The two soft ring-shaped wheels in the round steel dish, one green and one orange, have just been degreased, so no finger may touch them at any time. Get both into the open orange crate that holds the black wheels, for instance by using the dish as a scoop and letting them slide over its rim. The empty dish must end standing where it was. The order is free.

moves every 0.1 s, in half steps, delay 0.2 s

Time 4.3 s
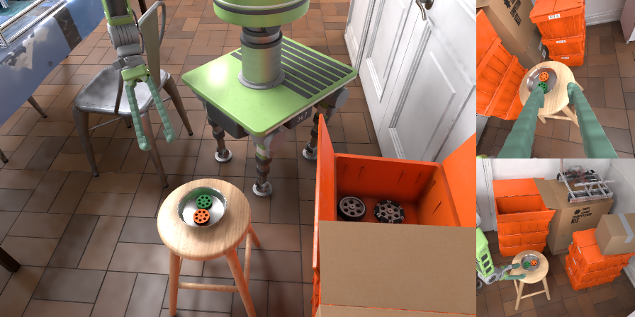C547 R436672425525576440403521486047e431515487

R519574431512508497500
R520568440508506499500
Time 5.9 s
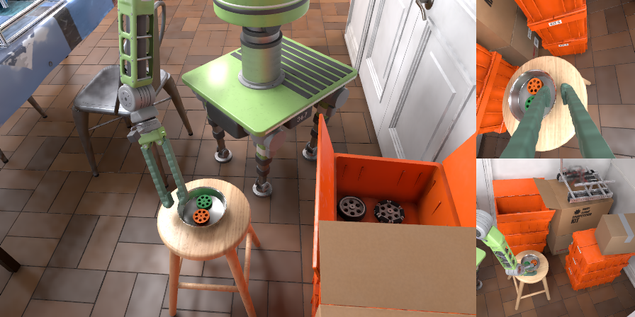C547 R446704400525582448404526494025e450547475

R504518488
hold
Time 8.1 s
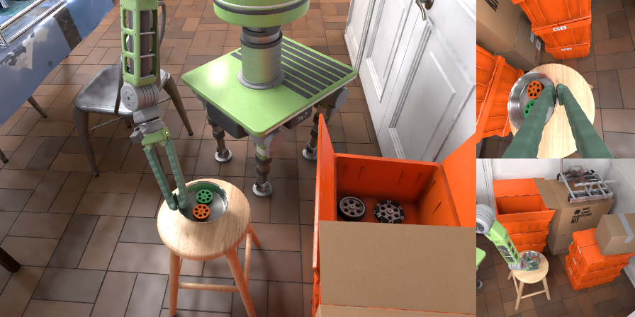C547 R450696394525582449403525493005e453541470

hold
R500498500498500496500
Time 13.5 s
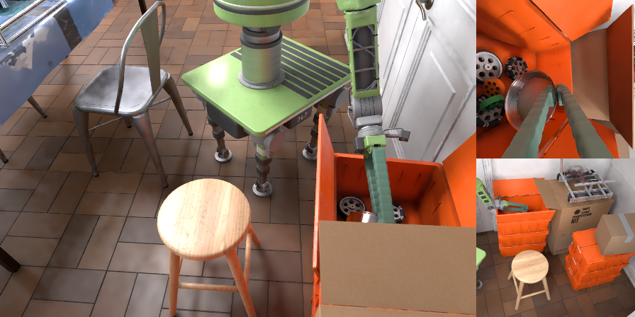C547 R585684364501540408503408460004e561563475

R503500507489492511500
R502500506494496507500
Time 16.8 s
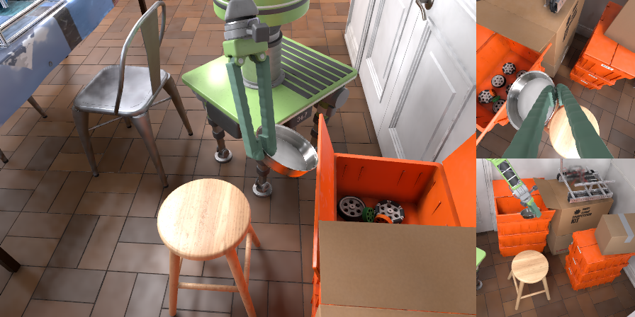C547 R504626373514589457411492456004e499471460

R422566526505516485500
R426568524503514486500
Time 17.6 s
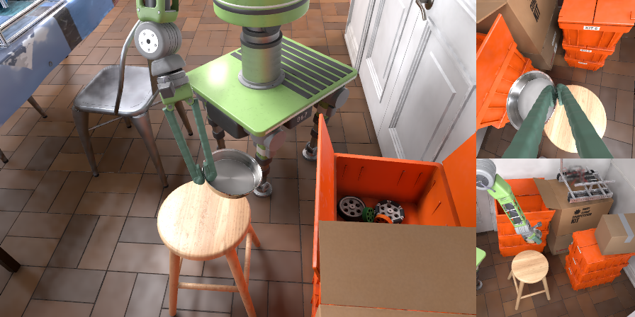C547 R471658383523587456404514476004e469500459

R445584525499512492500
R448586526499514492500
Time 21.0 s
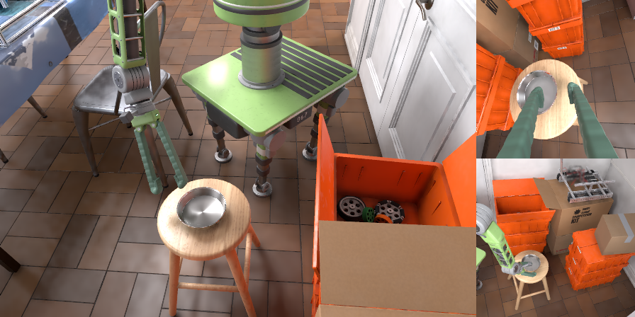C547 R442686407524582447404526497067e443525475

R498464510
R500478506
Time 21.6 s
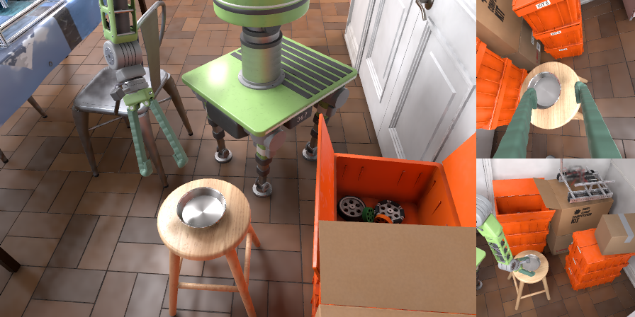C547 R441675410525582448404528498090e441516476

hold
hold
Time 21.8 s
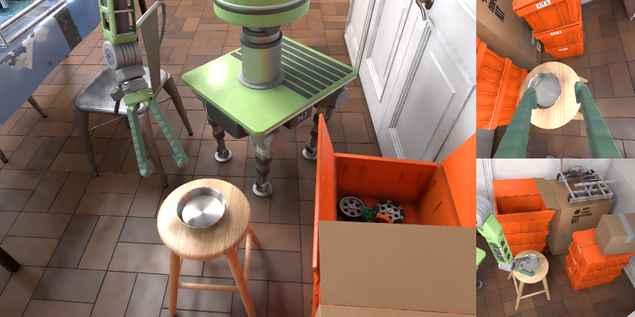C547 R441675410525582449404528498090e441516476

hold
hold
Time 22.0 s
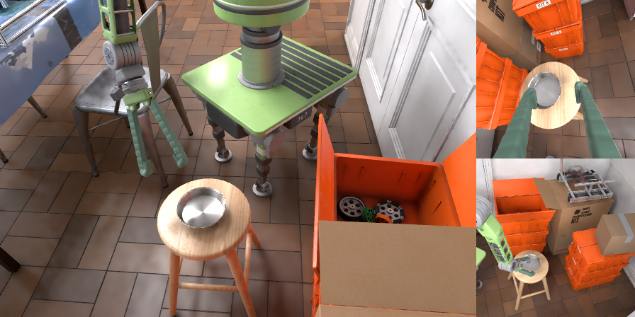C547 R441675410525582449404528498090e441516476

hold
hold
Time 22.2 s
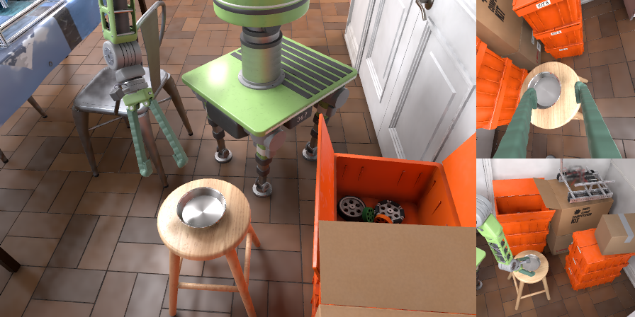C547 R441675410525582449404528498090e441516476

hold
hold
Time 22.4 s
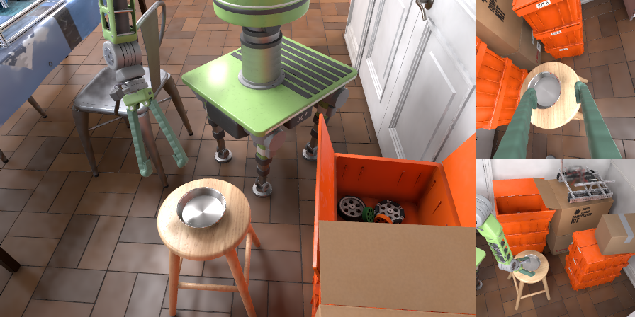C547 R441675410525582449404528498090e441516476

done
